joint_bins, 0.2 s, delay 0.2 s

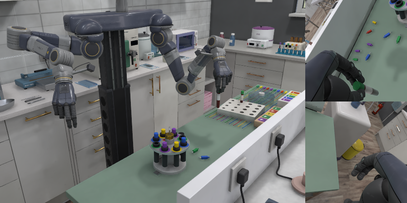R joints 106 101 -94 118 72 -52 46, 379 -439 246, 0 0 -100, 92 -39 0, 45, tips 15 17 124, 24 77 125, 7 77 126, -10 40 66, -21 39 60. L joints 31 32 -6 112 36 -114 -31, 447 274 221, 0 1 -100, -87 48 0, 9, tips 15 -33 125, 24 -56 126, 7 -59 125, -10 -43 56, -22 -42 51. Torso joints 703. Base. Camera 1278 -729 677, -75 54 -38, 59 80 -2

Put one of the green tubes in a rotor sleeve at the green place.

128 128 128 128 128 128 128 121 128 128 128 128 128 128 128 128 128 128 128 128 128 128 128 107 139 118 122 126 130 144 0 128 128 128 128 128 128 128 128 128 128 128 128 128 128 128 128 128 128 128
